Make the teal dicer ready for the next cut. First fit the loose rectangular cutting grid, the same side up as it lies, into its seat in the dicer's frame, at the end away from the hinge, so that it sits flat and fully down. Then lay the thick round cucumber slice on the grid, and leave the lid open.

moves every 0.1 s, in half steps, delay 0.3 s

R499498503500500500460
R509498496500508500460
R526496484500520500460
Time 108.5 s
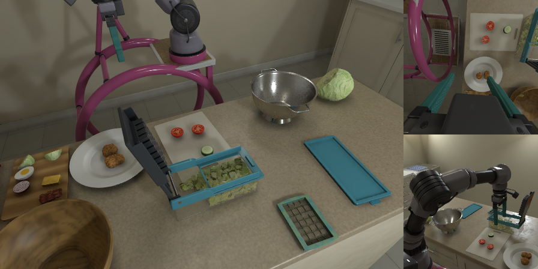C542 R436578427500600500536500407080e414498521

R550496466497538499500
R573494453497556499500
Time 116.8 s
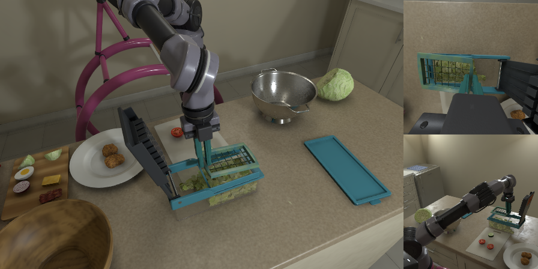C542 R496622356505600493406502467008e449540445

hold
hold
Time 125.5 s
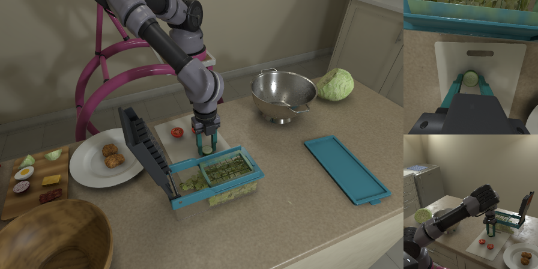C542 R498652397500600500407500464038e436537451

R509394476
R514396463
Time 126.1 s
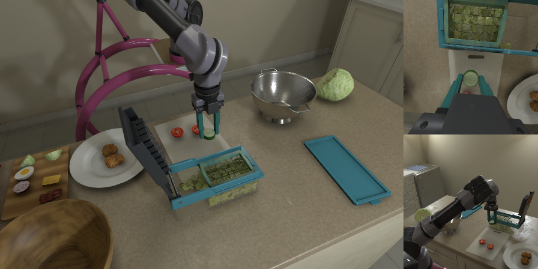C542 R501626391500600500407500464038e439526457

R535520409
R526538428
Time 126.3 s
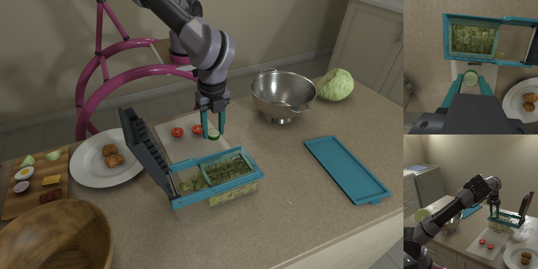C542 R505621382500600501407501464038e444526454

R515552460
R505556487
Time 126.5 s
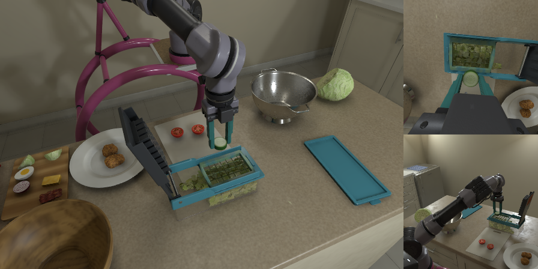C542 R509621371500600501407501464038e452531448

R497542499
R496522502
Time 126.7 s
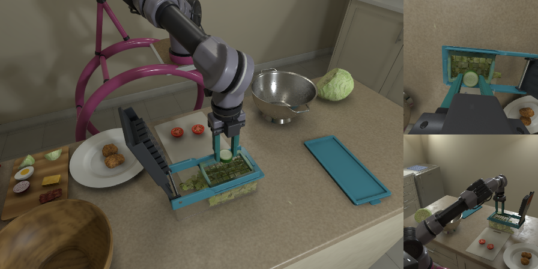C542 R512626364500600501407501464038e458538443

hold
R499500503
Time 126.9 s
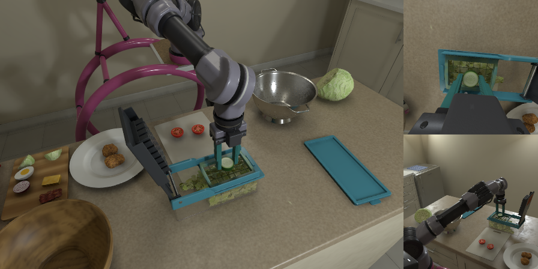C542 R512632363500600501407500464038e459542441

hold
hold
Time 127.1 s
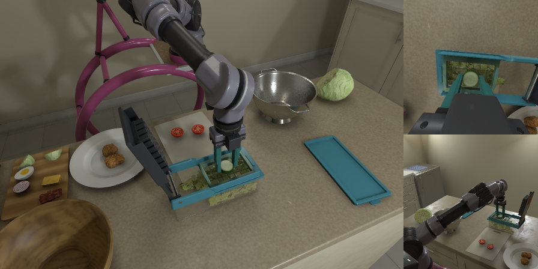C542 R512634363500600500407500464038e459543441

R498498501500500500514
hold
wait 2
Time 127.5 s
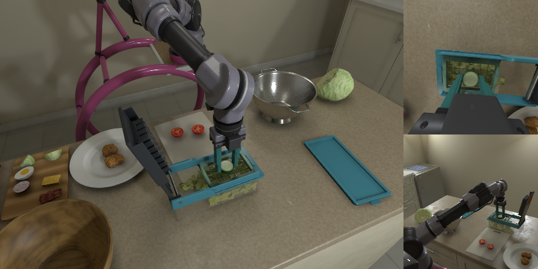C542 R512634363500600500407500464038e459544441

hold
hold
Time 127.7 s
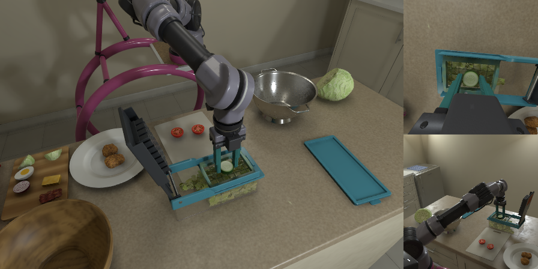C542 R512634363500600500407500464051e459544441

R499488503
R499472503
R502444504
R506416504
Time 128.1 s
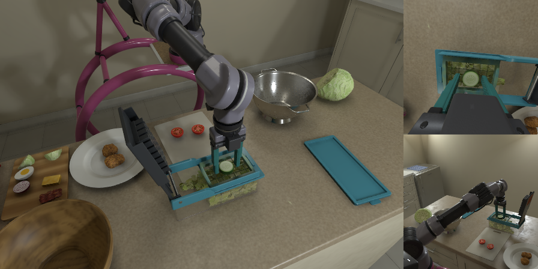C542 R512634363500600500407500464052e459544441

R515404508
R523412511
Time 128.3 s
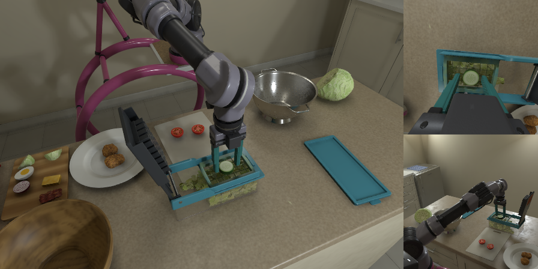C542 R512632363500600500407500464052e459542441

R523430511
R518452509
